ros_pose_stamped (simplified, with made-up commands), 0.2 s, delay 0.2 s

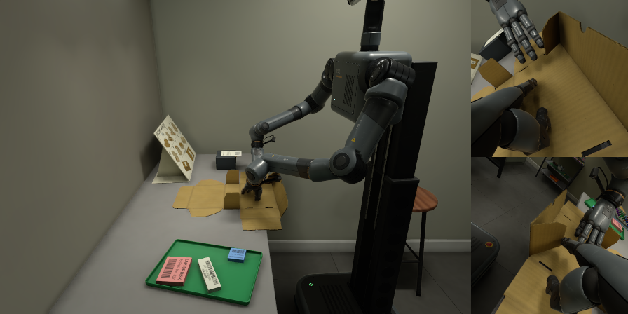R 405 -265 849, 0 -7 -100, 9 99 -7, 69, tips 23 64 110, 34 147 92, 6 153 101, -22 144 96. L 460 -10 814, -1 9 -100, -10 99 9, 62, tips 27 -76 97, 34 -149 88, 6 -159 93, -22 -146 95. Base. Camera 594 1113 1462, -4 -94 -35, -100 5 -2
right_pose: {position: {x: 0.4047, y: -0.2646, z: 0.8488}, orientation: {x: 0.044, y: 0.998, z: -0.036, w: 0.001}}
right_gripper: {position: 0.0690}
right_thumb: {thumb_x: 0.0229, thumb_y: 0.0645, thumb_z: 0.1096}
right_index: {index_x: 0.0338, index_y: 0.1467, index_z: 0.0916}
right_middle: {middle_x: 0.0056, middle_y: 0.1533, middle_z: 0.1013}
right_ring: {ring_x: -0.0219, ring_y: 0.1444, ring_z: 0.0964}
left_pose: {position: {x: 0.4598, y: -0.0101, z: 0.8145}, orientation: {x: 0.051, y: -0.998, z: -0.045, w: 0.002}}
left_gripper: {position: 0.0620}
left_thumb: {thumb_x: 0.0275, thumb_y: -0.0758, thumb_z: 0.0970}
left_index: {index_x: 0.0342, index_y: -0.1492, index_z: 0.0877}
left_middle: {middle_x: 0.0056, middle_y: -0.1594, middle_z: 0.0930}
left_ring: {ring_x: -0.0221, ring_y: -0.1463, ring_z: 0.0946}
base: {forward: 0.0000, left: 0.0000, turn_left: 0.000}

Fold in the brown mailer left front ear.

right_pose: {position: {x: 0.4153, y: -0.2598, z: 0.9088}, orientation: {x: 0.128, y: 0.991, z: -0.050, w: -0.008}}
right_gripper: {position: 0.0677}
right_thumb: {thumb_x: 0.0233, thumb_y: 0.0643, thumb_z: 0.1098}
right_index: {index_x: 0.0339, index_y: 0.1460, index_z: 0.0921}
right_middle: {middle_x: 0.0056, middle_y: 0.1536, middle_z: 0.1011}
right_ring: {ring_x: -0.0215, ring_y: 0.1443, ring_z: 0.0966}
left_pose: {position: {x: 0.4580, y: -0.0047, z: 0.8093}, orientation: {x: 0.054, y: -0.996, z: -0.075, w: 0.010}}
left_gripper: {position: 0.0642}
left_thumb: {thumb_x: 0.0261, thumb_y: -0.0704, thumb_z: 0.1035}
left_index: {index_x: 0.0338, index_y: -0.1501, index_z: 0.0864}
left_middle: {middle_x: 0.0056, middle_y: -0.1538, middle_z: 0.1016}
left_ring: {ring_x: -0.0213, ring_y: -0.1407, ring_z: 0.1010}
